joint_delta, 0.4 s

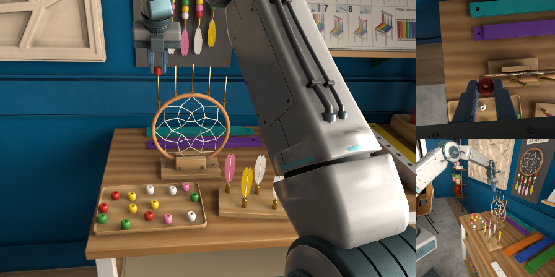R joints 13 44 5 60 -11 58 21, 757 -149 326, 31 -16 -94, -45 -89 0, 19. Torso joints 525. Base. Camera -22 242 590, 71 -52 -48, -56 -82 5

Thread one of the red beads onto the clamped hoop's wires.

R500502499510499487502491 B500500500
